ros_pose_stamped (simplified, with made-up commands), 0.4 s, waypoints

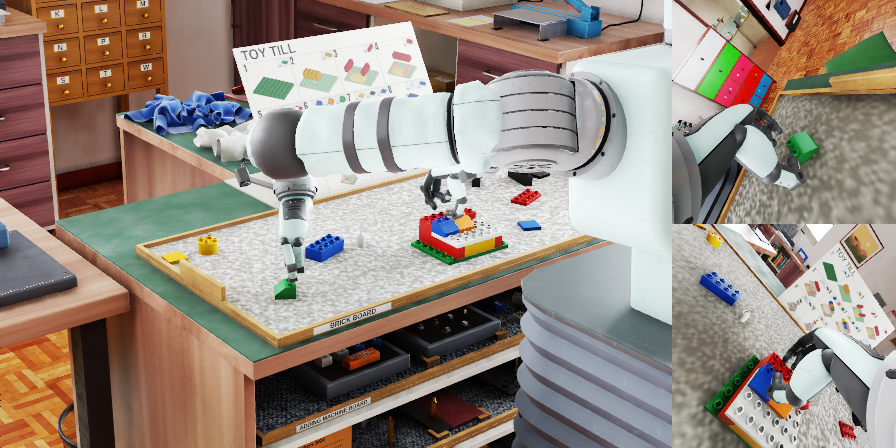R 464 6 68, 12 1 -99, 99 6 12, 10, tips 15 23 92, 14 55 92, 5 36 62. L 458 302 38, -1 0 -100, 87 -49 -1, 24, tips 14 -14 90, 13 -65 91, 5 -36 62. Camera -785 1135 723, 75 -55 -37, -59 -81 1
right_pose: {position: {x: 0.4643, y: 0.0064, z: 0.0682}, orientation: {x: 0.683, y: 0.728, z: 0.044, w: 0.041}}
right_gripper: {position: 0.0098}
right_thumb: {thumb_x: 0.0147, thumb_y: 0.0232, thumb_z: 0.0916}
right_index: {index_x: 0.0145, index_y: 0.0549, index_z: 0.0916}
right_middle: {middle_x: 0.0048, middle_y: 0.0365, middle_z: 0.0624}
left_pose: {position: {x: 0.4584, y: 0.3015, z: 0.0377}, orientation: {x: -0.864, y: -0.504, z: 0.005, w: 0.000}}
left_gripper: {position: 0.0243}
left_thumb: {thumb_x: 0.0135, thumb_y: -0.0139, thumb_z: 0.0904}
left_index: {index_x: 0.0133, index_y: -0.0652, index_z: 0.0912}
left_middle: {middle_x: 0.0053, middle_y: -0.0363, middle_z: 0.0619}

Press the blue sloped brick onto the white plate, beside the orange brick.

right_pose: {position: {x: 0.4625, y: 0.0063, z: 0.0691}, orientation: {x: 0.683, y: 0.728, z: 0.045, w: 0.041}}
right_gripper: {position: 0.0091}
right_thumb: {thumb_x: 0.0146, thumb_y: 0.0241, thumb_z: 0.0910}
right_index: {index_x: 0.0139, index_y: 0.0543, index_z: 0.0913}
right_middle: {middle_x: 0.0047, middle_y: 0.0365, middle_z: 0.0625}
left_pose: {position: {x: 0.4566, y: 0.3014, z: 0.0385}, orientation: {x: -0.863, y: -0.505, z: 0.004, w: 0.000}}
left_gripper: {position: 0.0245}
left_thumb: {thumb_x: 0.0129, thumb_y: -0.0136, thumb_z: 0.0905}
left_index: {index_x: 0.0133, index_y: -0.0653, index_z: 0.0912}
left_middle: {middle_x: 0.0053, middle_y: -0.0363, middle_z: 0.0620}
